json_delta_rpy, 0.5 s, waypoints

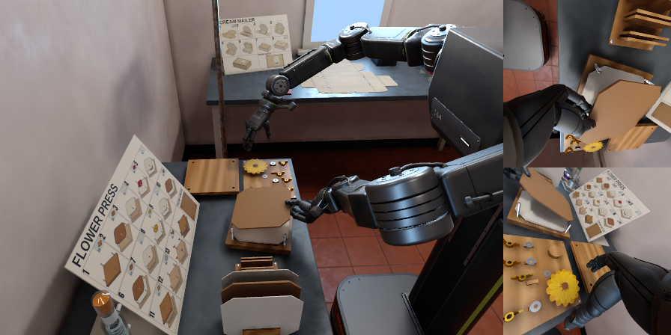R 534 -344 107, 0 0 -100, 77 64 0, 81, tips 12 -11 103, 20 89 104, 5 90 105, -8 34 55, -18 33 50. L 468 -37 102, 74 -65 -17, 19 -4 98, 0, tips 12 -33 104, 20 -45 104, 4 -44 105, -8 -36 47, -18 -35 43. Base. Camera 596 610 736, -3 -79 -61, -100 4 0

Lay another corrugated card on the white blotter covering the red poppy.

{"right": {"position": {"x": 0.0, "y": 0.2, "z": 0.1}, "thumb": {"thumb_x": 0.1, "thumb_y": 0.1, "thumb_z": 0.0}, "middle": {"middle_x": 0.0, "middle_y": 0.2, "middle_z": 0.0}, "ring": {"ring_x": 0.0, "ring_y": 0.1, "ring_z": -0.6}, "little": {"little_x": 0.2, "little_y": 0.0, "little_z": 0.0}}, "left": {"position": {"x": 0.9, "y": 1.6, "z": -40.2}, "rotation": {"roll": -0.3, "pitch": -2.8, "yaw": -1.1}, "thumb": {"thumb_x": 2.2, "thumb_y": -19.2, "thumb_z": -8.7}, "index": {"index_x": -2.6, "index_y": 9.4, "index_z": -4.4}, "middle": {"middle_x": 0.0, "middle_y": 8.7, "middle_z": -4.9}, "ring": {"ring_x": -0.1, "ring_y": 0.8, "ring_z": 0.6}, "little": {"little_x": 0.3, "little_y": -0.1, "little_z": 0.1}}}
